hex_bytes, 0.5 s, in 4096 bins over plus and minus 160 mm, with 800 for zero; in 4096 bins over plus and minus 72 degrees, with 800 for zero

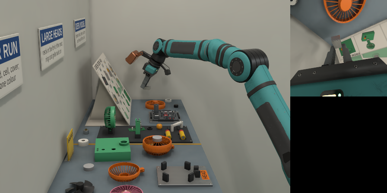R -4 407 1766, -42 89 15, -30 2 -95, 21. Base. Camera 509, 0 26 97, 100 -1 0

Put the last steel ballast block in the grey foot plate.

8DAA015E08F083DA0DE0E800800800
